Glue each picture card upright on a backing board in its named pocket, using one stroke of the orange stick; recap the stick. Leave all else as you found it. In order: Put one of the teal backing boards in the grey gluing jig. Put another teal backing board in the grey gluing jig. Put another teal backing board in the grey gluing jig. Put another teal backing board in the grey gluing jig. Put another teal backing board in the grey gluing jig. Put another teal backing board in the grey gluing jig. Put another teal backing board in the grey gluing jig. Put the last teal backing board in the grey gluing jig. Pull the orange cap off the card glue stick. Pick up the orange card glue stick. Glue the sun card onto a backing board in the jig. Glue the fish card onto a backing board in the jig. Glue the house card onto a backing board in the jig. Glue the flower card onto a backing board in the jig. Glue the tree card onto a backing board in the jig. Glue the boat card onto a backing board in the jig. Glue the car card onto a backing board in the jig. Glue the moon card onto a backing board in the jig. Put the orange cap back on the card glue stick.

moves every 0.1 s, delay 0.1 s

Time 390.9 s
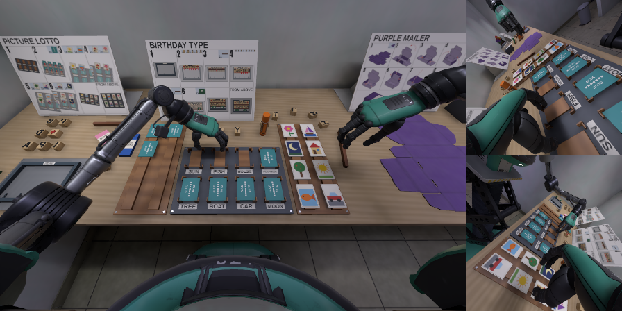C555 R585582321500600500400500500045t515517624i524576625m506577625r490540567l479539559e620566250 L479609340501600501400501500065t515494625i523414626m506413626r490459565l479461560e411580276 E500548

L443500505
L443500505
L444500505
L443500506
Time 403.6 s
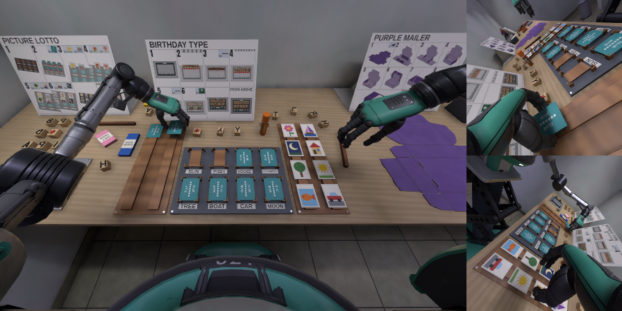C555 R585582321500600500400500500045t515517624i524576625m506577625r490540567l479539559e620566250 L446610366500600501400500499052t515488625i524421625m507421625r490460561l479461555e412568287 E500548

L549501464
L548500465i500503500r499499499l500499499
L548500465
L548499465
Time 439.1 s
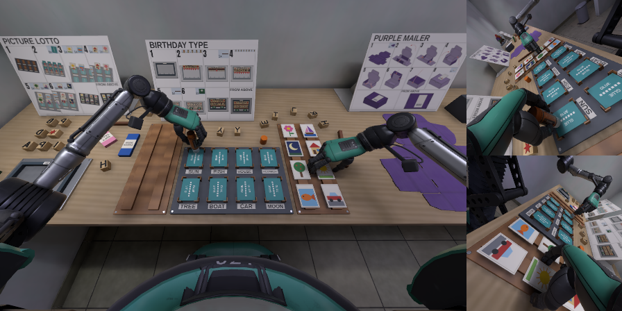C555 R581619321499600500400499500066t515506624i524587626m506587626r490540566l479539560e622563244 L467606343500600501400500500018t516469624i524434625m506437625r490457555l478458550e403574275 E500548

hold
L500501500
L500502500
L500503500
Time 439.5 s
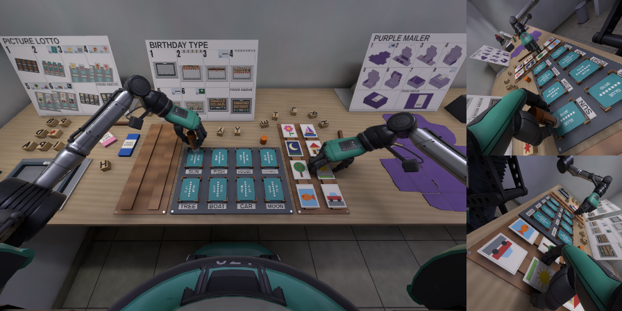C555 R581619321499600500400499500066t515506624i524587626m506587626r490540566l479539560e622563244 L467606343499600501400499500018t515469624i523435625m506437625r490457555l478458550e403574275 E500548

L500503500
L500503499
L500500500
hold
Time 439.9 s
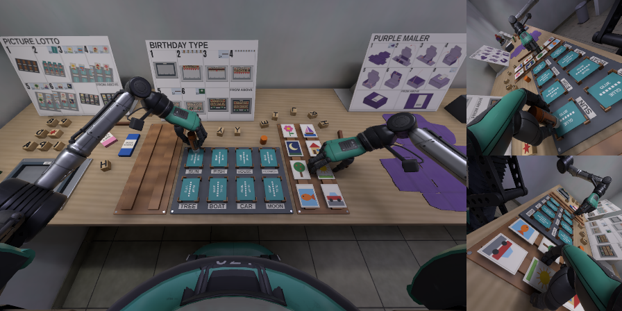C555 R581619321499600500400499500066t515506624i524587626m506587626r490540566l479539560e622563245 L467607343500600501400500500018t515469624i523435625m506437625r490457555l478458550e403574275 E500548

hold
hold
hold
hold
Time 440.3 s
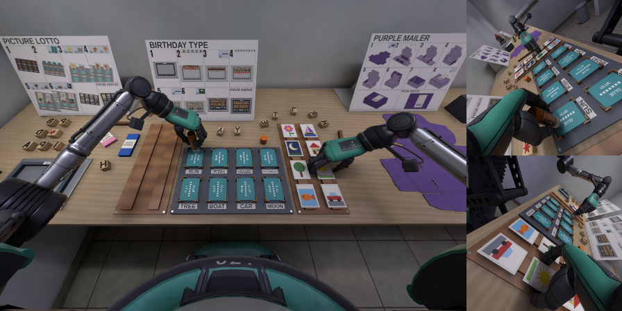C555 R581619321499600500400499500066t515506624i524587626m506587626r490540566l479539560e622563244 L467607343499600501400499500018t515469624i523435625m506437625r490457555l478458550e403574275 E500548

L500501499
hold
hold
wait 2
Rt500506500i500496500m500495500 L500502497
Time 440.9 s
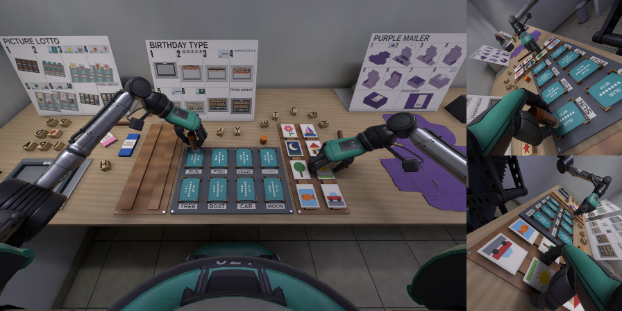C555 R581619321499600500400499500066t515506624i524587626m506587626r490540566l479539560e622563244 L467607343499600501400499500018t515469624i523435625m506437625r490457555l478458550e403574275 E500548

L500503494
Rt500506500i500496500m500495500 L499503489
Rt500505500i500496500m500495500 L499503485
Rt500504500i500495500m500495500 L499503482
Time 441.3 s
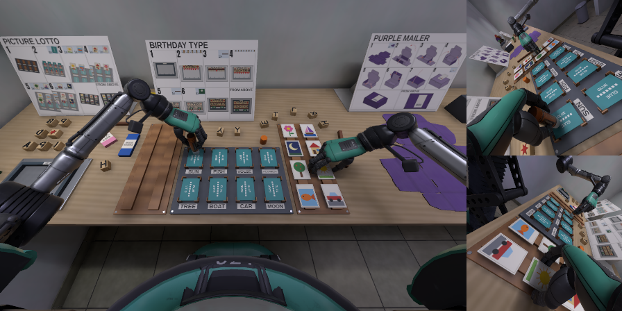C555 R581619321499600500400499500056t515512624i524583626m506582626r490540566l479539560e622563244 L467607340500600501400500500018t514469624i523435625m506437625r490457555l478458550e402575273 E500548

Rt500499500m500499500 L500503482
Rt500501500i500499500m500499499 L500503482
Rt500507500i500499500m500497499r500501498l500500498 L500503482
Rt500509500r500500497 L499503483
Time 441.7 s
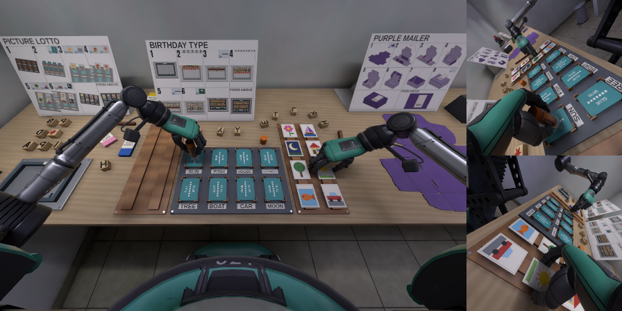C555 R581619321499600500400499500054t515511624i524580626m506581625r490540566l479539560e622563244 L467607334500600501400500500018t514469624i523435625m506437625r490457555l478458550e399575269 E500548

Ri500498500l500500497 L500503485
Ri500497499m500496499r500500497 L500503490
Rr500500497l501500498
Rr500500497l501501498
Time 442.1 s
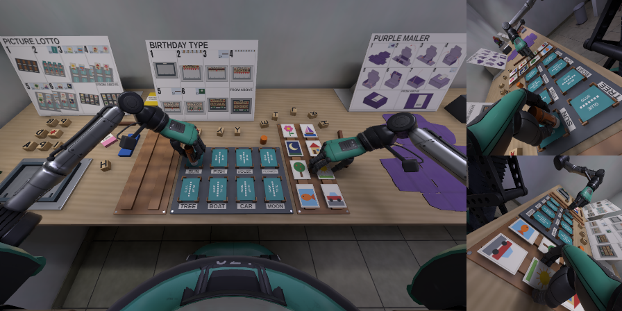C555 R581619321499600500400499500053t515513625i524581625m506580625r490540563l479539557e622563245 L467607329500600501400500500018t514469624i523435625m506437625r490457555l478458550e396575265 E500548

Rr500500497l500501498
hold
R500496500r500501498l500500498 L500499499
R500490500 L499493499
R495483500 L497484500
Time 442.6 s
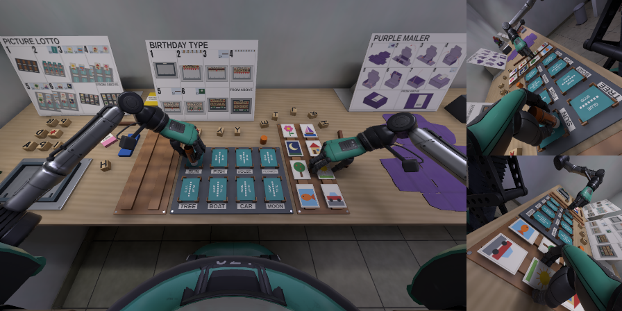C555 R581619321499600500400499500053t515513625i524580625m506580625r490540559l479540554e622563244 L467607329499600501400499500018t514469624i523435625m506437625r490457555l478458550e396575265 E500548

R486478501r499501499l500501499 L491474501
R471480503 L479476503
R456489505 L463485506t504475491
R446497506 L451495508
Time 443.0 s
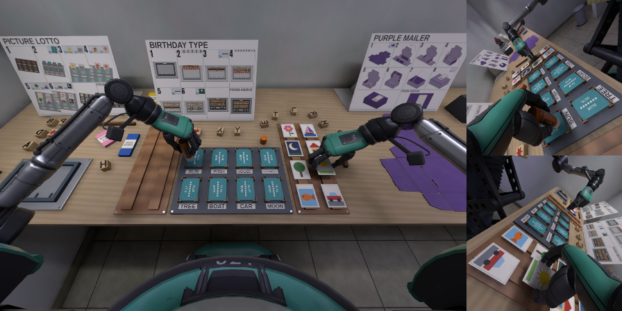C555 R575611322499600500400499500053t515513625i524580625m506580625r490541558l478541553e622562246 L463599330500600501400500500018t514469624i523435625m506437625r490457555l478458550e394572266 E500548

R443499506 L447499508
R442499506 L447500508
R443499506 L447500507
R443500506 L450500507
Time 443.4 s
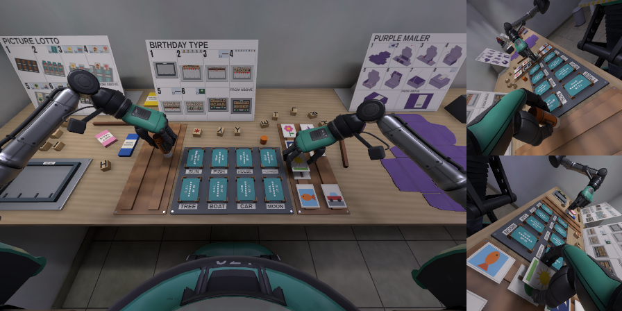C555 R554611324499600499400499500053t515513625i524580625m506580625r490542558l478541553e616571254 L443598333500600501400500500018t515469624i523435625m506437625r490457555l478458550e388566261 E500548

R444500506 L456500506
R443500505 L466502505
R443499506 L476504504
R443499506 L486504502
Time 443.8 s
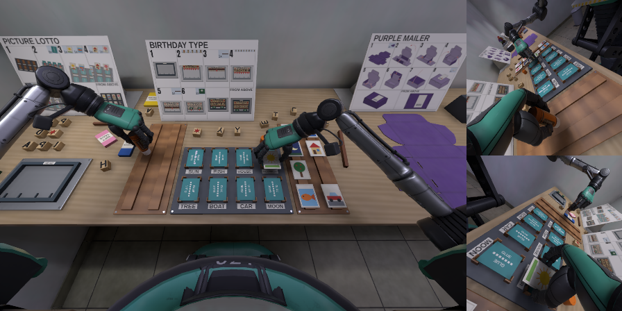C555 R531611327499600499400499500052t515513625i524580625m506580625r490542558l478541553e604578265 L425598335500600501400500500018t515469624i523435625m506437625r490457555l478458550e385563258 E500548

R444499506 L494502501
R444500505
R443499505
R443499506
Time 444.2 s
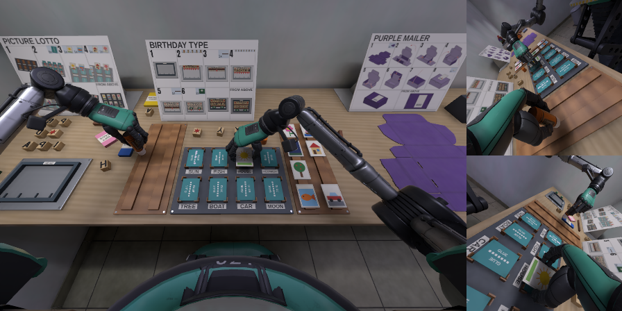C555 R508611329499600499400499500052t515513625i524580625m506580625r490542558l478541553e590583275 L421599336500600500400500500018t515469624i523435625m506437625r490457555l478458550e385563258 E500548

R443499506
R444500506
R444500506
R449501505
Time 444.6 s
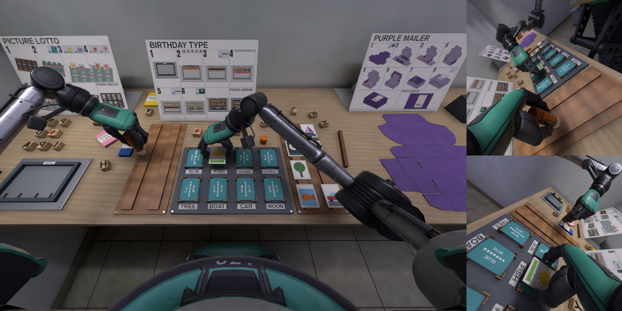C555 R485611331499600499400499500052t515513625i524580625m506580625r490542558l478541553e572583284 L422599336499600500400499500018t515469624i523435625m506437625r490457555l478458550e385563258 E500548

R458502504
R473503503
R486505502 Lt502474490
R495505501
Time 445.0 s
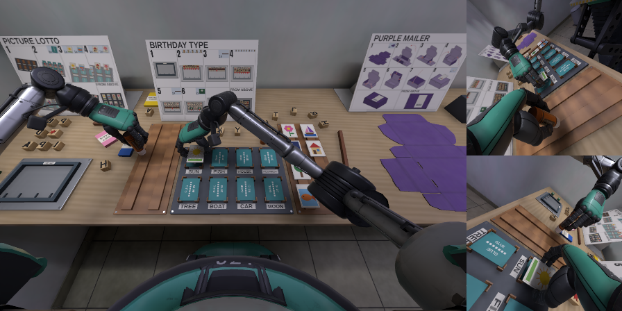C555 R468611333499600499400499500052t515513625i524580625m506580625r490542558l478541553e559581288 L422599336500600500400500500018t515469624i523435625m506437625r490457555l478458550e385563258 E500548

hold
hold
hold
hold
hold
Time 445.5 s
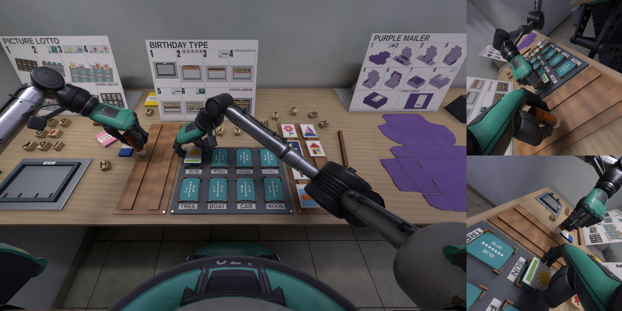C555 R467613333499600500400499500052t515513625i524580625m506580625r490542558l478541553e557581288 L422599336500600501400500500018t515469624i523435625m506437625r490457555l478458550e385563258 E500548

R501504500
R501508500500499500500
R501510499
R500508499
R500507500
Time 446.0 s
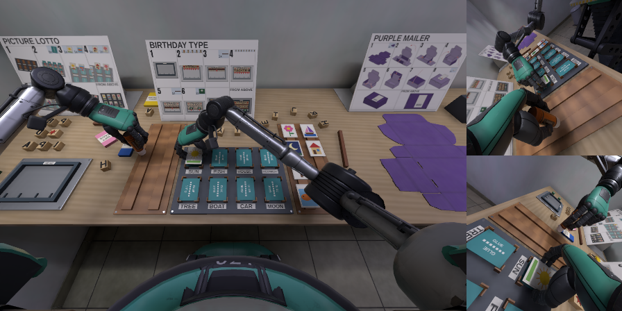C555 R467615333499600500400499499052t515513625i524580625m506580625r490542558l478541553e557581287 L422599336500600500400500500018t515469624i523435625m506437625r490457555l478458550e385563258 E500548

R500504500
hold
hold
hold
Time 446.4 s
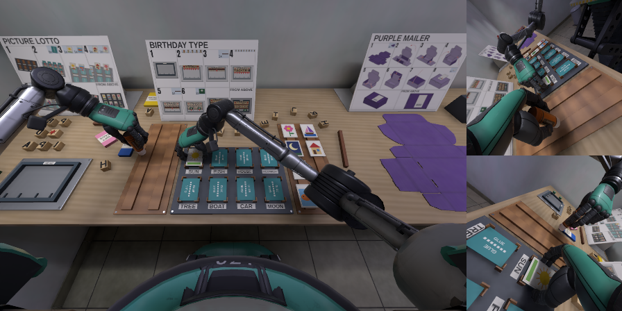C555 R467617333499600500400499499052t515513625i524580625m506580625r490542558l478541553e557582287 L422599336500600500400500500018t515469624i523435625m506437625r490457555l478458550e385563258 E500548

R500501500t500503500i500499500m500498500
R500502500t500501500i500499500m500499500
Rt500499500i500501500m500501500
Rt500498500i500502500m500502500
R501496500t500498500i500503500m500503500
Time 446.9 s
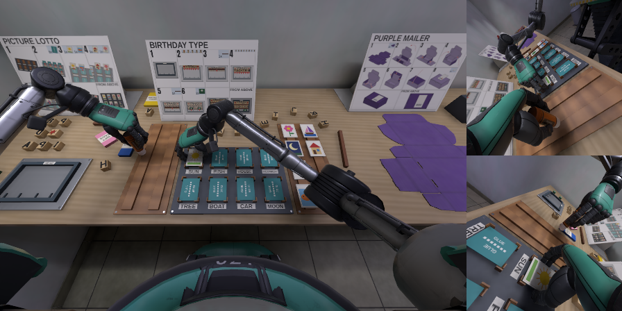C555 R467618333499600500400499499054t515512625i524581625m506581625r490542558l478541553e557582287 L422599336500600501400500500018t515469624i523435625m506437625r490457555l478458550e385563258 E500548

R502491500t500497500i500503500m500503500
R506488500500500499500t500496500i500504500m500504500r500500502l500499502
R511490500500500497500l500499504
R516494500500500496500r500499506
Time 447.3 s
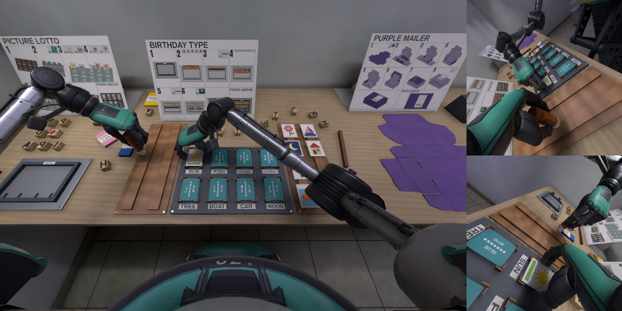C555 R468615333499600500400499500061t515509625i524584625m506584625r490541558l478541553e558582287 L422599336500600500400500500018t515469624i523435625m506437625r490457555l478458550e385563258 E500548

R518498501500500496500m500501500l500500503
R516502501500500497500r500499505
R512503500500500497500r500500502l500500502
R507505500r500500502
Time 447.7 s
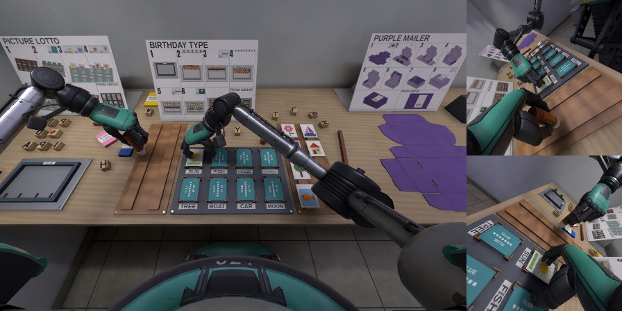C555 R474614334504600500400504500064t515507625i524586625m506586625r490540564l478540557e562581288 L422599336500600500400500500018t515469624i523435625m506437625r490457555l478458550e385563258 E500548

R502504500
R500503500l501499501
hold
hold
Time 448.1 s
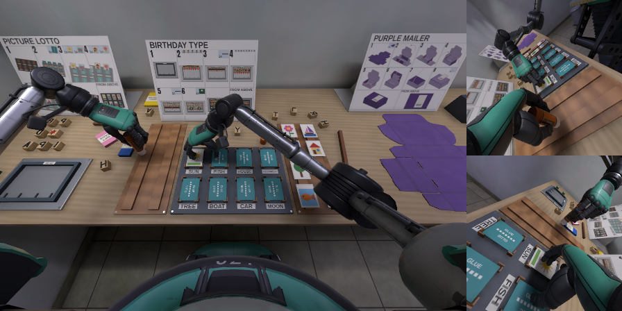C555 R476615334505600500400505500064t515507625i524586625m506586625r490540566l478539559e563581287 L422599336500600501400500500018t515469624i523435625m506437625r490457555l478458550e385563258 E500548

R500502500m500501501 L500500500
Ri500501501
Rm500502501
Lt501475491i498515495
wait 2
R501497499m500503500
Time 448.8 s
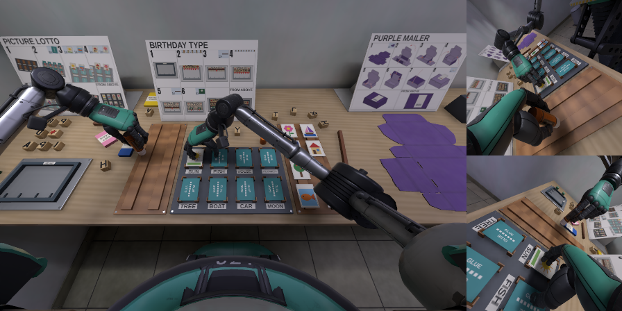C555 R476615334505600500400505500064t515507625i524586626m506586625r490540566l478539559e563581287 L422599336500600501400500500018t514469624i524435625m506437625r490457555l478458550e385563258 E500548

R504490498 L501500500
R513485494 L511500501
R525485489500500500500m500499500 L523499502
R539492484499500501500 L539499504
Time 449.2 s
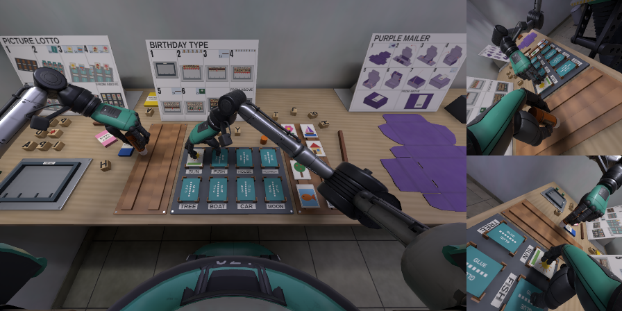C555 R480611332506600500400506500066t515507625i524587626m506589626r490540566l478539559e565581287 L424600336500600500400500500018t514470624i524435625m506437625r490457555l478458550e385563258 E500548

R547497480m500498500 L549499505
R552500479499500501500 L556500505t503474490
R552500478500500501500 L557500506
R552500478500500501500 L556501506
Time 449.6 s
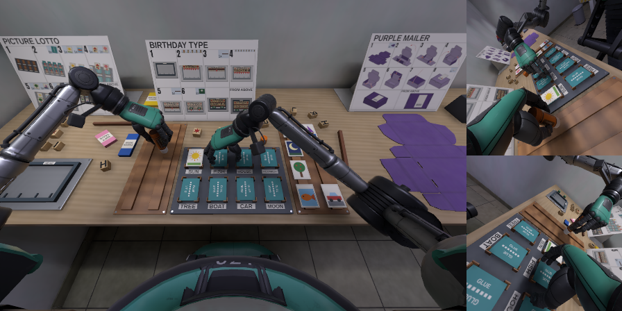C555 R498610325504600500400504500065t515507625i524587626m506587626r490540566l478539559e580583280 L443600338499600500400499500018t514469624i524435625m506437625r490457555l478458550e390568264 E500548

R551500478 L556500506
R552500478499500501500 L556500505
R552500478 L556500505
R552500478499499501500 L556500505
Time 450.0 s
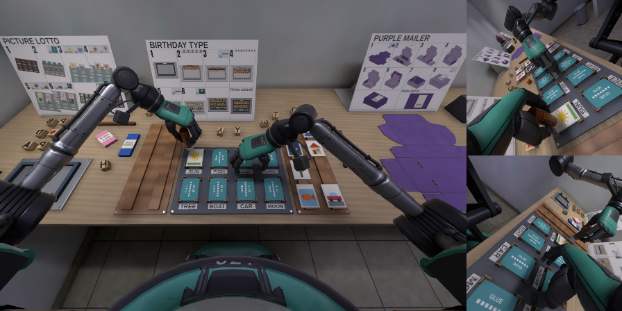C555 R518610316502600500400502500065t515507625i524587626m506587626r490540566l478539559e599582267 L466600340499600500400499500018t514469624i524435625m506437625r490457555l478458550e400573273 E500548

R552500478499499501500 L554500506
R552501478499500501500 L545503505e524503517
R552501478499500501500 L533507503
R552500478 L518509501
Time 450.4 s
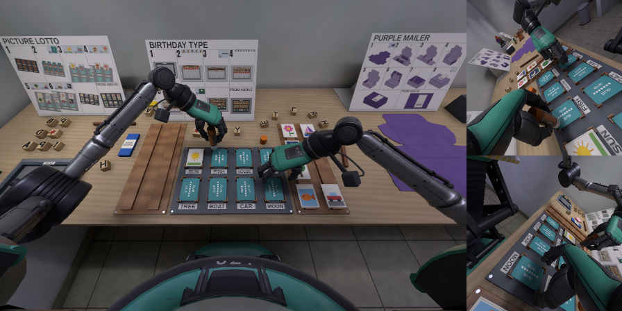C555 R538610307500600500400500500065t515507625i524587626m506587626r490540566l478539559e616572251 L486601342499600500400499500018t514469624i524435625m506437625r490457555l478458550e412575282 E500548

R550500479499500501500 L507507500
R540501482e524421483 L500505500
R528503486500499501500e514411504 L499502500
R518505492500499500500e505431511
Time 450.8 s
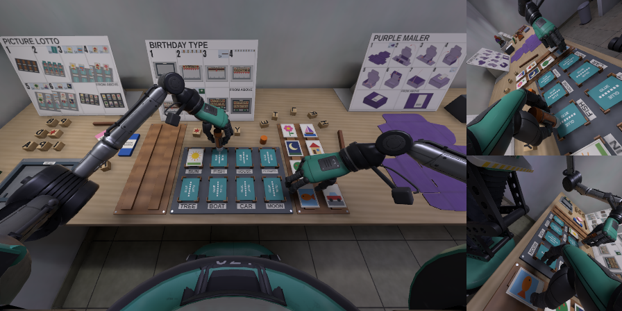C555 R556610299498600500400498500065t515507625i524587626m506587626r490540566l478539559e629546239 L489604343499600500400499500018t514469624i524435625m506437625r490457555l478458550e415576283 E500548

R512506498e501467507
R505505499e499495502 Lt504474490i497515494
Re500501499
hold
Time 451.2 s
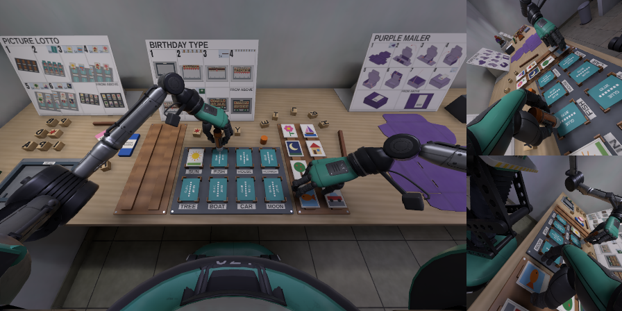C555 R560612298498600499400498499065t515507625i524587626m506587626r490540566l478539559e630528241 L489604343499600501400499500018t514470624i523435625m506437625r490457555l478458550e415576283 E500548

hold
hold
R499507500500501500500 L501503500500499500500
R499513499500502500500 L501507500
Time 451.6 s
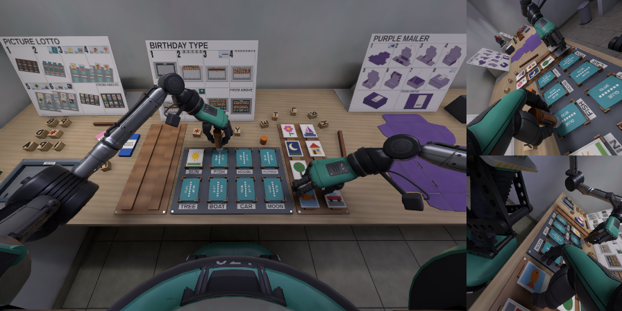C555 R560612298499600500400499499065t515507625i524587626m506587626r490540566l478539559e630529241 L489604343500600501400500500018t515470624i523435625m506437625r490457555l478458550e415576283 E500548

R500516499 L501508499
R500513500 L500507499
R500509500 L500505500
R500506500 L500504500
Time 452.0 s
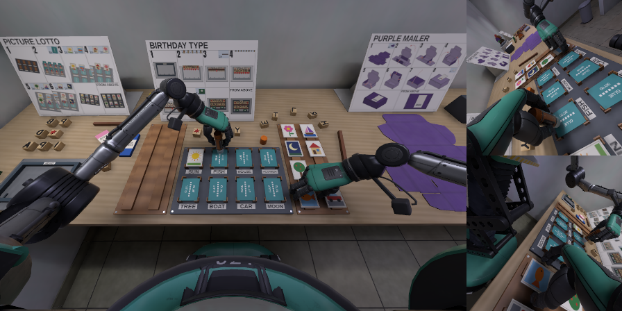C555 R560618298498600499400498501065t515507625i524587626m506587626r490540566l478539559e630537239 L489607343499600501400499499018t515470624i523435625m506437625r490457555l478458550e415577282 E500548

hold
hold
hold
Rt500501500m500497500 L499502497
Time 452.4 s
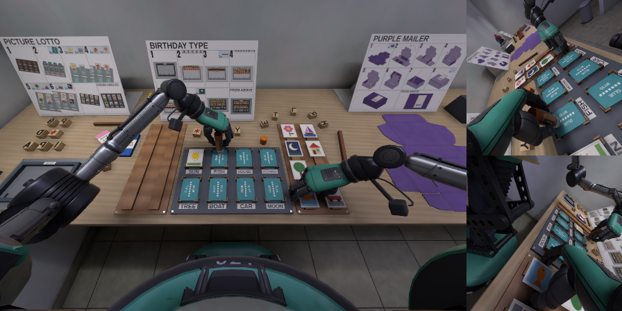C555 R560619298498600500400498501065t515507625i524587626m506587626r490540566l478539559e630540239 L489607343500600501400500499018t516470624i523435625m506437625r490457555l478458550e415577282 E500548

Rt500504500i500498500m500495500 L499502494
Rm500495500 L500502489t501474490i499515495m500512495
Rm500495500 L500502485
Rt500503500i500497500m500495500 L500502482
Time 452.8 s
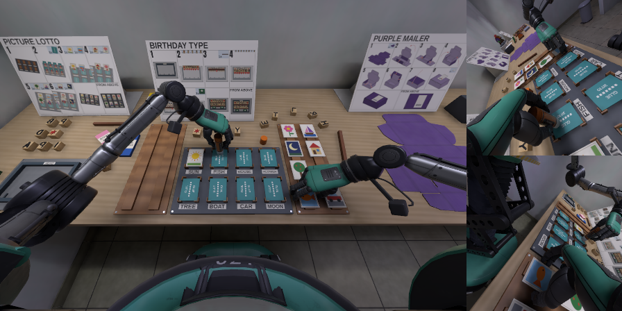C555 R560619298498600500400498501059t515510625i524586626m506582626r490540566l478539559e630539239 L489607340499600501400499499018t515470624i523435625m506437625r490457555l478458550e414578281 E500548

Rt500503500m500495500 L499502482
Rt500499500m500499500 L499502482
Ri500497500 L500502482
Ri500497499 L500502483t505474490
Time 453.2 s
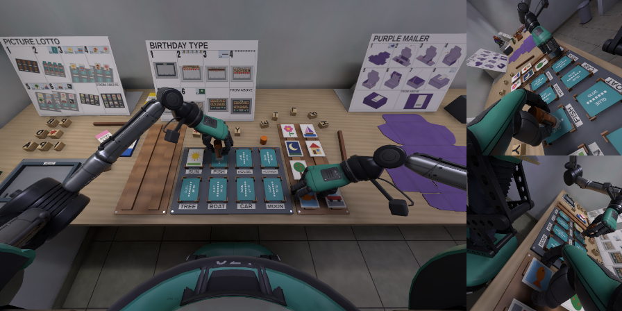C555 R560619298498600500400498501056t515510625i524583626m506579626r490540566l478539559e630539239 L489607334500600501400500499018t513469624i524435625m506437625r490457555l478458550e411579277 E500548

Ri500496500 L500502486
Ri500495500 L500502491
Ri500495500
Ri500495500
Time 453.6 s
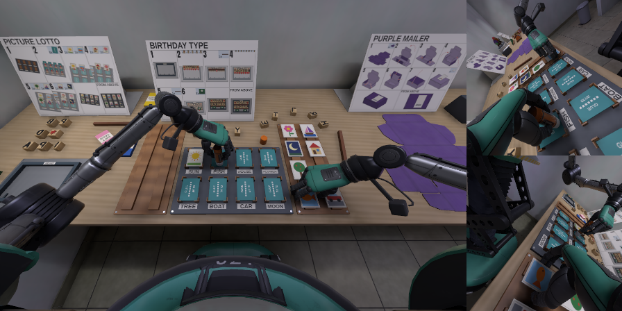C555 R560619298498600500400498501055t515509625i524578626m506579626r490540566l478539559e630539239 L489607329500600501400500499018t513469624i524435625m506437625r490457555l478458550e408579274 E500548

Rt500504499i500499499m500497499
Rt500508499i499498499m500496499r500500497l500500498
R500496500l501500497 L499499499t506474490
R500490500t501508500i499496500m500496500r500500497 L499493499
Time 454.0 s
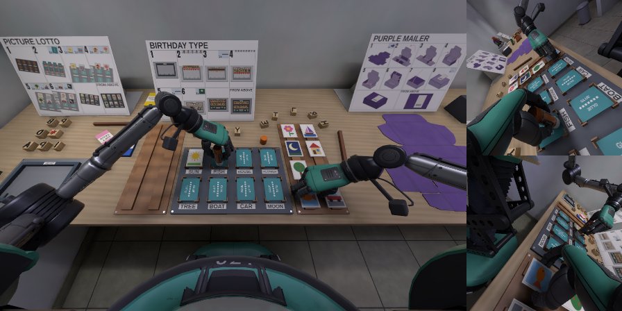C555 R560619298498600500400498501053t515510624i524578625m506578625r490540565l478539558e630539239 L489607329500600501400500499018t514469624i524435625m506437625r490457555l478458550e408579274 E500548

R495483502r500500497l501501498 L496484500
R487478506r500500497l500500498 L491475502
R477480512t500507500m500496499l500500498 L481476503
R467489517r500501497l500500498 L469485505
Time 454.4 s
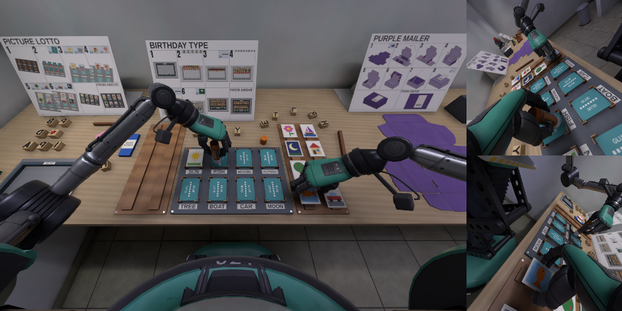C555 R557612299499600500400499501052t515510624i523578625m506578626r490540561l479540555e630538239 L487600329500600501400500499018t516470624i524435625m506437625r490457555l478458550e407578275 E500548

R459497521 L459495506
R453499524 L452499507
R450499525 L448500508
R448499525 L447500508
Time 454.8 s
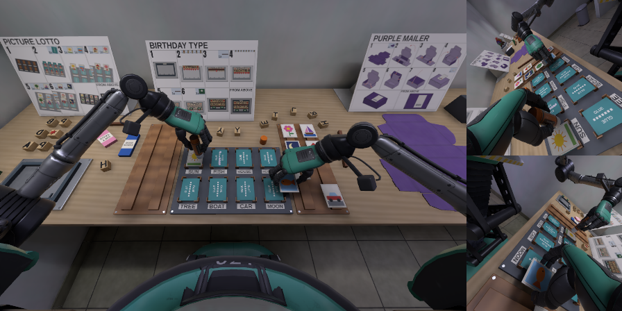C555 R540611308499600499400499500052t515510624i523577626m506577625r490541559l478540553e621566246 L470598332500600501400500499018t516470624i524435625m506437625r490457555l478458550e400574271 E500548

R449499525 L449500508
R449499525 L454500507t502474490
R450499525 L462501506
R450500525 L472503504
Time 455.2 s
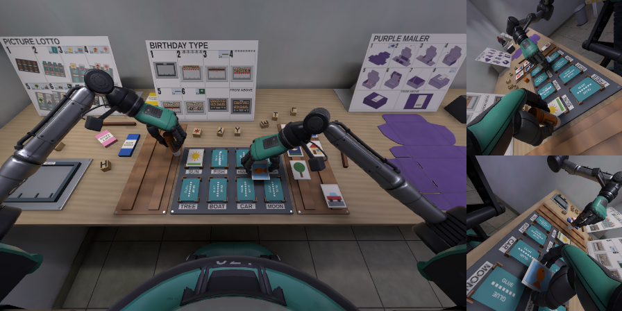C555 R520611318499600499400499500052t515510624i523577626m506577625r490541559l478540553e605579263 L451598335500600501400500499018t516470624i524435625m506437625r490457555l478458550e392569265 E500548

R450500526 L482505503
R450500526 L491504501
R452500524
R460502520
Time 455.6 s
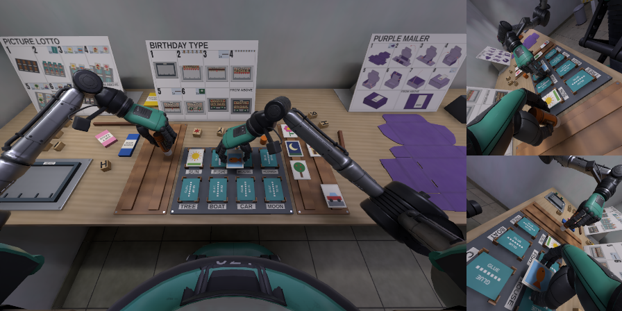C555 R500611328499600499400499500052t515510624i523577626m506577625r490541559l478540553e587583277 L444600336500600501400500499018t516470624i524435625m506437625r490457555l478458550e390568263 E500548

R471504515
R484506509
R494507504
R499505501
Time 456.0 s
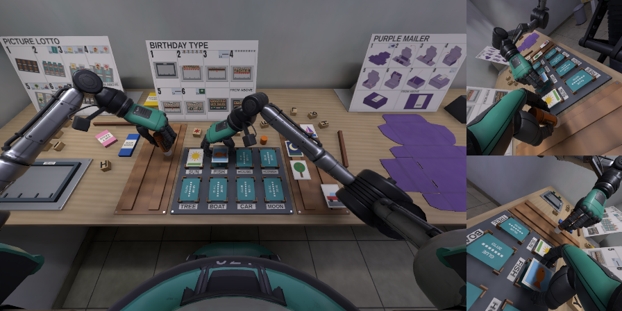C555 R489612334499600499400499500052t515510624i523577626m506577625r490541559l478540553e575582283 L444600336500600501400500499018t516470624i524435625m506437625r490457555l478458550e390568263 E500548

hold
hold
hold
hold
R500503499
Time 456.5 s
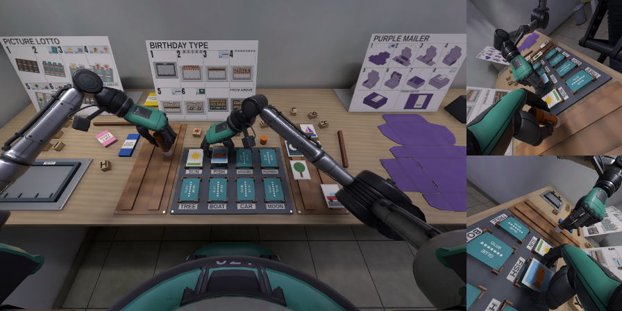C555 R489613334499600500400499500052t515510624i523577626m506577625r490541559l478540553e575583283 L444599336500600501400500499018t516470624i524435625m506437625r490457555l478458550e390568263 E500548

R499507498500499500500
R499509498
R499508500
R500506500
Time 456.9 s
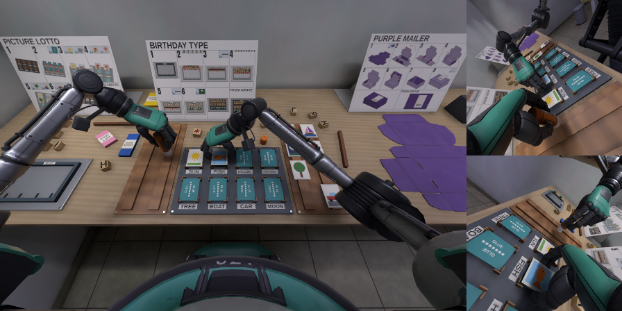C555 R489616333499600500400499500052t515510624i523577626m506577625r490541559l478540553e575583283 L444599336500600501400500499018t516470624i524435625m506437625r490457555l478458550e390568263 E500548

R500504500
hold
hold
hold
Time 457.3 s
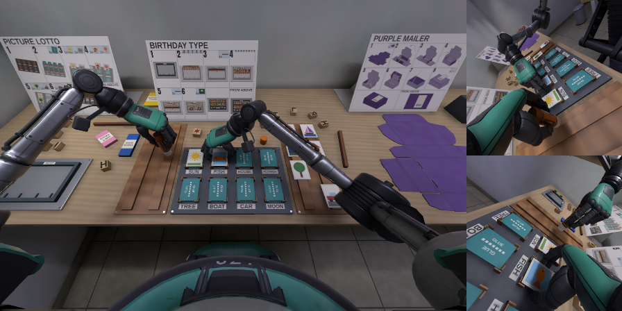C555 R489618333499600500400499500052t515510624i523577626m506577625r490541559l478540553e574584282 L444599336500600501400500499018t516470624i524435625m506437625r490457555l478458550e390568263 E500548

Rt499507500i501497500r500501499l500501499
Rt499504500i500498500m500498500
R501501500t501500500i499500500m500499500r500499500l500500501
R501502500t501499500i499501500m500501500r500499501l500499501
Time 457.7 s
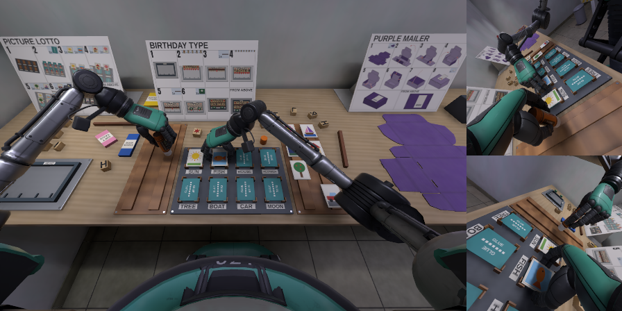C555 R489617333499600500400499500053t514510624i524577626m506578626r490542558l478541553e574584282 L444599336500600501400500499018t516470624i524435625m506437625r490457555l478458550e390568263 E500548

Rt501498500i500502500m500502500 Lt501474490
R500498500t500498500i500503500m500503500
R500493500t500497500i500503500m500503500
R503489500500500499500t500496500i500508500m500508500r500500502l501500502
